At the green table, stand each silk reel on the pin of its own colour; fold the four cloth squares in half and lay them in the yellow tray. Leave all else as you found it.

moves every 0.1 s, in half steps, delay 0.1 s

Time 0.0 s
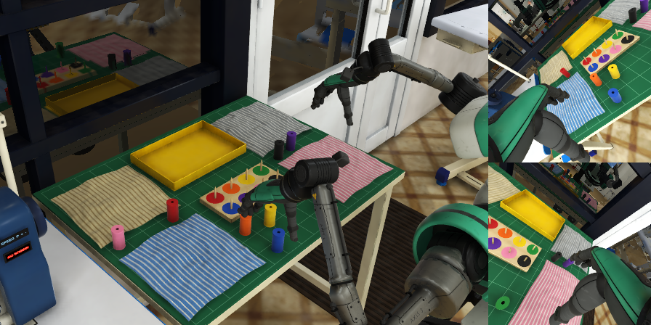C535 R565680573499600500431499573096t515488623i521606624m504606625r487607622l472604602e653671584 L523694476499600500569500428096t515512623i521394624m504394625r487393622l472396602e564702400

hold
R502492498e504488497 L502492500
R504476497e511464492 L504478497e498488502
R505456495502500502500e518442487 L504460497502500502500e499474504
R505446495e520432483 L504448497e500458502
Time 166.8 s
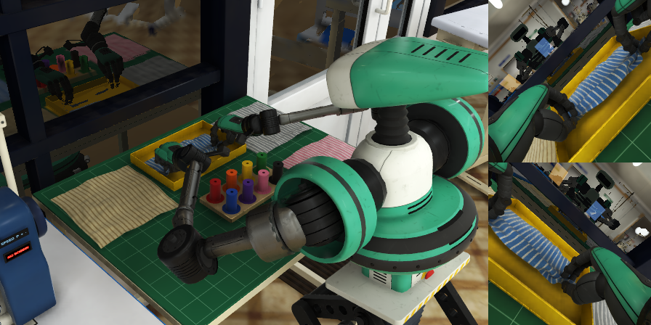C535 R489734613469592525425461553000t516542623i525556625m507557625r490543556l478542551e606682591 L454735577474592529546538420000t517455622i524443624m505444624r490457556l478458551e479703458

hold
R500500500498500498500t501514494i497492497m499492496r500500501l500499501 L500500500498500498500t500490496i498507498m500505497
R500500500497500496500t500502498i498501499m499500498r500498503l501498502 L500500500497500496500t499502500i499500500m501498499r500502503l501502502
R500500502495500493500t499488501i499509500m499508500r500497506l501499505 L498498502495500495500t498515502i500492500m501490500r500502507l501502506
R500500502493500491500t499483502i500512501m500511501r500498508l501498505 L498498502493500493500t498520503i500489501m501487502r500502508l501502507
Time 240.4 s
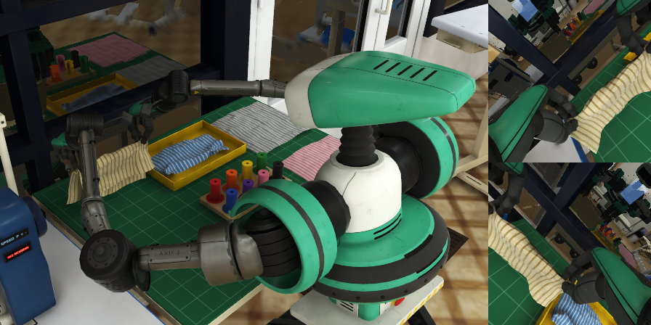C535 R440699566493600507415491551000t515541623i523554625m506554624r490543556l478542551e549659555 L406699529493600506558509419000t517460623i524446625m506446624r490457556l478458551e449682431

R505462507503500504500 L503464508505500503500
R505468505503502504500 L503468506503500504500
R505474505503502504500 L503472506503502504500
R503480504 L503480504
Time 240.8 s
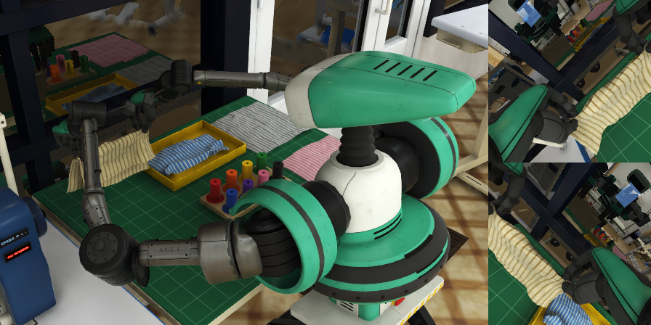C535 R440693567491599509415488552000t515541623i523554625m506554624r490543556l478542551e550656556 L407693531490599508558512419000t517460623i524446625m506446624r490457556l478458551e448681432

R502486502502500502500 L502488502
L500494502
hold
hold
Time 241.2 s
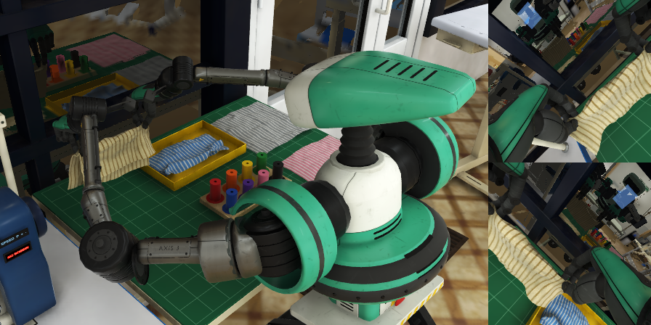C535 R441690567490599510415486552000t515541623i523554625m506553624r490543556l478542551e551655557 L407691531490599509557513419000t517460623i524446625m506446624r490457556l478458551e448680433

hold
hold
hold
hold
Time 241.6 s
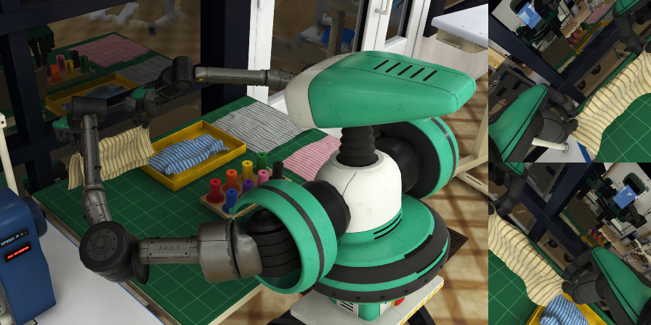C535 R441690567490599510415486552000t515541623i523554625m506554624r490543556l478542551e551655557 L407691531490599509557513419000t517460623i524446625m506446624r490457556l478458551e448680433

hold
hold
hold
hold
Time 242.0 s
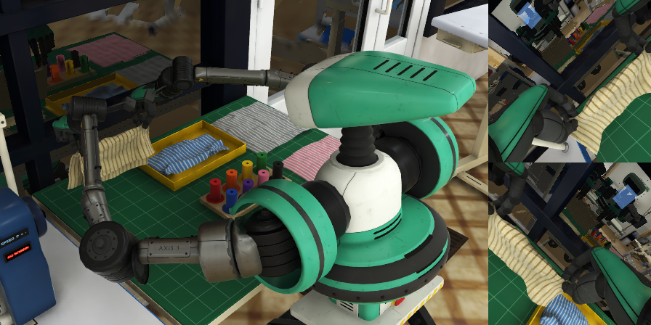C535 R441691567490599510415486552000t515541623i523554625m506554624r490543556l478542551e551655557 L407691531490599509557513419000t517460623i524446625m506446624r490457556l478458551e448680433

hold
hold
hold
hold
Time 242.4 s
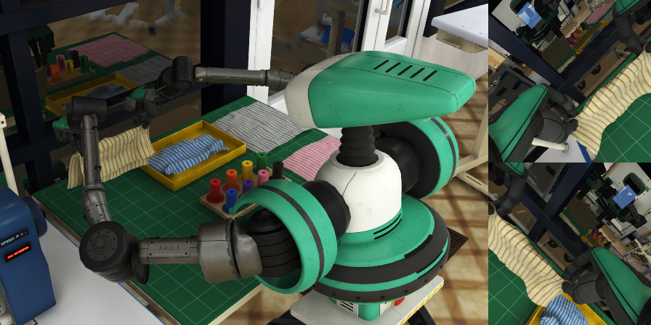C535 R441691567490599510415486552000t515541623i523554625m506554624r490543556l478542551e551655557 L407691531490599509557513419000t517460623i524446625m506446624r490457556l478458551e448680433

hold
hold
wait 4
R505498503 L504498501
R507500507 L509500507
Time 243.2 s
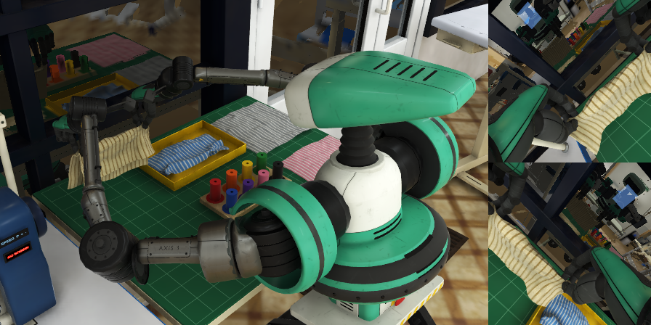C535 R441691567490599510415486552000t515541623i523554625m506554624r490543556l478542551e551655557 L407691531490599509557513419000t517460623i524446625m506446624r490457556l478458551e448680433

R512500512 L514500512
R516502516 L516500516
R521502519 L519500519
R526502524 L524502523502500502500
